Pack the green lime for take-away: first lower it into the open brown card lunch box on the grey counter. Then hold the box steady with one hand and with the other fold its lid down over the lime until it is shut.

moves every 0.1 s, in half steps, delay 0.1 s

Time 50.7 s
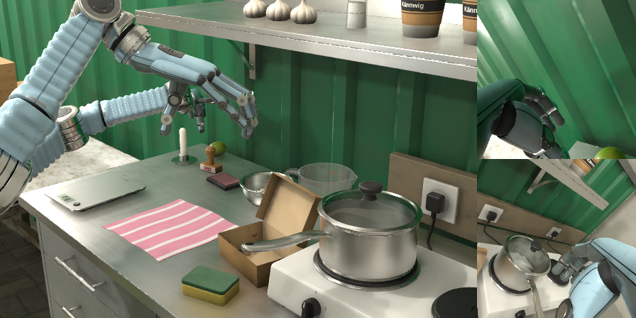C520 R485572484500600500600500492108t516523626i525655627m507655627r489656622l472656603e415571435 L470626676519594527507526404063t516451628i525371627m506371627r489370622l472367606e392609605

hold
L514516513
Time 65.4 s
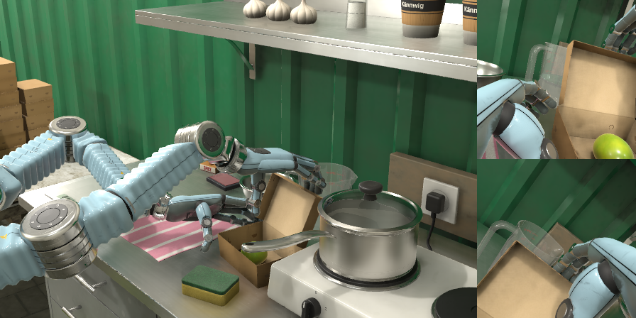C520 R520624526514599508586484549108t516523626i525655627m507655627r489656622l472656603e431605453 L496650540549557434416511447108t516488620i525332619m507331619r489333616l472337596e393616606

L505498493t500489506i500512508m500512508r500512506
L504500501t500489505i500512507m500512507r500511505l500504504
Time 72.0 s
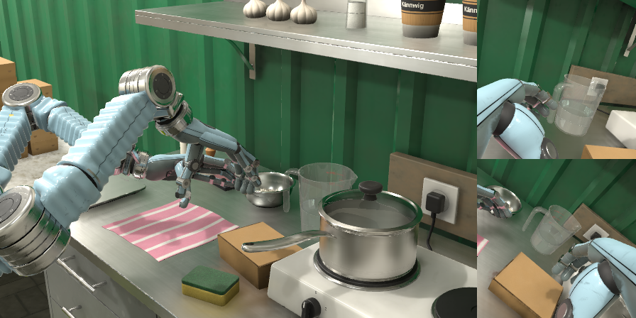C520 R486608505485598491581517556108t516523626i525655627m507655627r489656622l472656603e426591432 L484632555549557434416511447108t516487621i525335622m506335622r489335617l472337595e369595606

R500498500 L500500500
hold
hold
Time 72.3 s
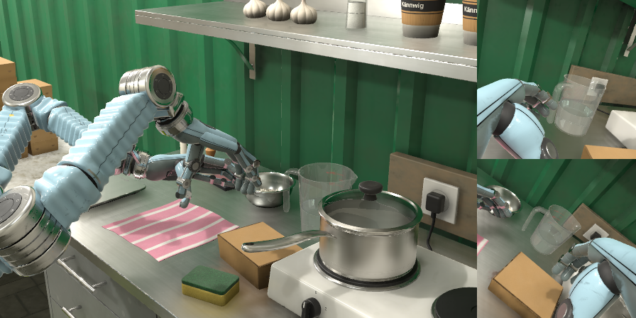C520 R486608505485599491581517556108t516523626i525655627m507655627r489656622l472656603e426591432 L484632555549557434416511447108t516487621i525335622m506335622r489335617l472337595e369595606

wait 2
L500500502
hold
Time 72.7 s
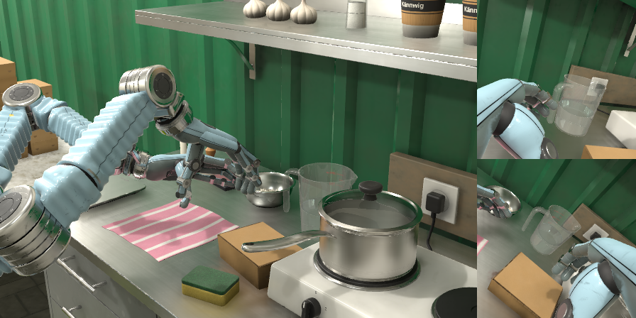C520 R486608505485599491581517556108t516523626i525655627m507655627r489656622l472656603e426591432 L484632555549557434416511447108t516487621i525335622m506335622r489335617l472337595e369595606

hold
hold
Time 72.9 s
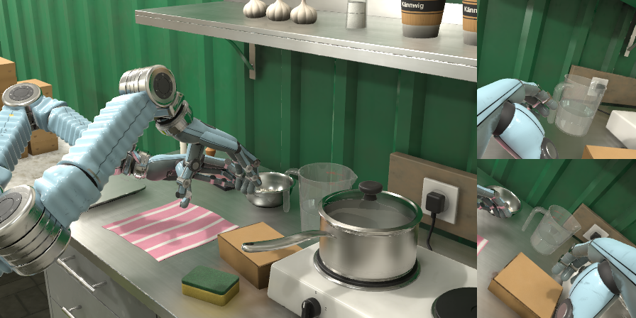C520 R486608505485599491581517556108t516523626i525655627m507655627r489656622l472656603e426591432 L484632556549557434416511447108t516487621i525335622m506335622r489335617l472337595e369595606

hold
hold
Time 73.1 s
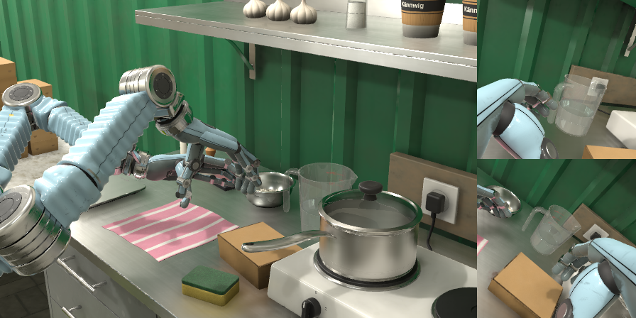C520 R486608505485599491581517556108t516523626i525655627m507655627r489656622l472656603e426591432 L484632556549557434416511447108t516487621i525335622m506335622r489335617l472337595e369595606

hold
hold
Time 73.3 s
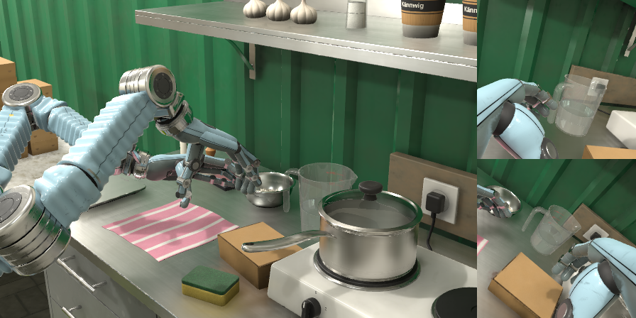C520 R486608505485599491581517556108t516523626i525655627m507655627r489656622l472656603e426591432 L484632556549557434416511447108t516487621i525335622m506335622r489335617l472337595e369595606

hold
hold
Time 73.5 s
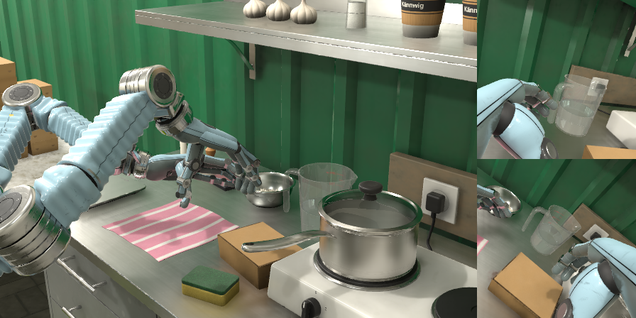C520 R486608505485599491581517556108t516523626i525655627m507655627r489656622l472656603e426591432 L484632556549557434416511447108t516487621i525335622m506335622r489335617l472337595e369595606

done
